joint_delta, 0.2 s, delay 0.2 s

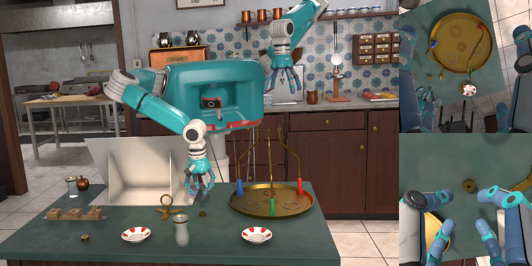R joints 86 49 -105 97 -81 57 53, 435 -201 106, -10 6 -99, -99 -12 10, 42, tips 0 -28 123, 28 0 123, 0 28 123, -28 0 123. L joints 142 57 -118 114 -43 69 151, 359 158 414, -2 0 -100, -2 100 0, 126, tips 0 73 123, 73 0 123, 0 -73 123, -73 0 123. Torso joints 487. Base. Camera 1609 -524 575, -94 27 -22, 29 96 -7

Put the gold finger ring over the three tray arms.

R489499493494479491463501t500500500i500500500m500499500r500500500 Lt500500499i500500500m500500500r501500500
